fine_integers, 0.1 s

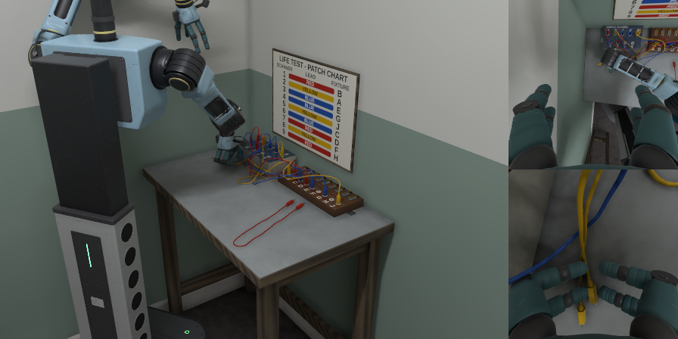R 520 -151 2, -1 -5 -100, -98 19 0, 12, tips 19 -14 109, 19 14 109, -19 14 109, -19 -15 109. L 446 -61 500, 29 2 -96, -51 -84 -17, 112, tips 19 66 131, 19 -66 131, -19 -66 131, -19 66 131. Base. Camera -1132 -926 853, 84 34 -43, 37 -93 -2
51978,-15071,186,19751,-23895,555,1224,1857,-1427,10892,1857,1417,10872,-1857,1416,10890,-1857,-1453,10900,44563,-6088,49968,-28947,8479,-4166,11170,1855,6607,13106,1857,-6610,13103,-1857,-6610,13103,-1857,6609,13104,0,0,0

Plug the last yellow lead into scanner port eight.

52051,-15024,1714,20112,-23592,547,1244,1857,-1439,10841,1857,1409,10881,-1857,1408,10899,-1857,-1540,10902,44547,-6090,49977,-28944,8478,-4169,11170,1855,6610,13104,1857,-6609,13104,-1857,-6609,13104,-1857,6613,13102,-4,5,0
